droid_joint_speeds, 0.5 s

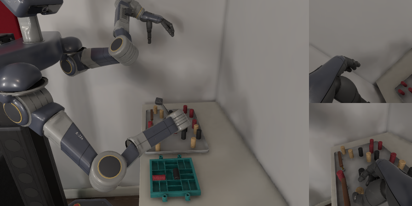R joints 24 61 -74 69 104 -65 -9, 475 54 931, -54 39 -74, 59 81 0, 15, tips 15 26 124, 15 68 125, 7 43 74, -10 40 66, -21 40 59. L joints -27 109 47 98 -60 -110 -67, 490 304 1288, 31 8 -95, -95 12 -30, 96, tips 15 12 123, 21 -106 124, 4 -106 125, -13 -107 122, -28 -104 102. Torso joints 578. Base. Camera 441 -769 1471, 1 89 -45, 100 -2 -2

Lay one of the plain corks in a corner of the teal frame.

[-0.01, -0.10, -0.01, -0.09, -0.03, 0.02, -0.12, 0.84, 0.000, 0.000, 0.000, 0.000, 0.000, 0.000, 0.000, 0.000, 0.000, 0.000, 0.000, 0.000, 0.000, 0.000, 0.000, 0.00, 0.00, 0.00, 0.00, 0.00, 0.00, 0.00, 0.00, 0.000, 0.000, 0.000, 0.000, 0.000, 0.000, 0.000, 0.000, 0.000, 0.000, 0.000, 0.000, 0.000, 0.000, 0.000, 0.000, 0.000, 0.000, 0.000]
